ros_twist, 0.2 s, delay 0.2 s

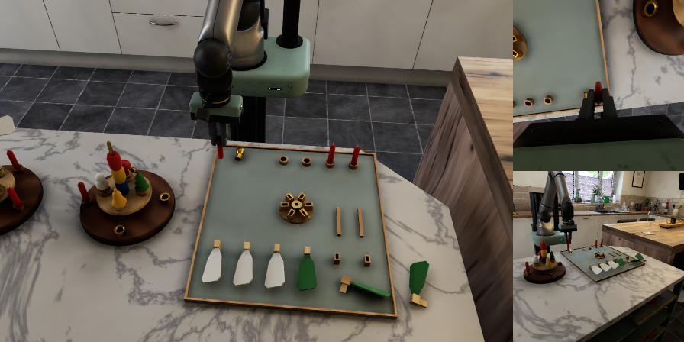R 510 3 974, 0 0 -100, -6 -100 0, 12. Base. Camera 1302 162 1699, -69 -6 -72, -9 100 0

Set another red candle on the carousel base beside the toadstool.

twist: {linear: {x: 0.050, y: -0.226, z: 0.004}, angular: {x: 0.01, y: -0.02, z: -0.03}}
gripper: {position: 0.000}
cmd_vel: {linear: {x: 0.000, y: 0.000}, angular: {z: 0.00}}
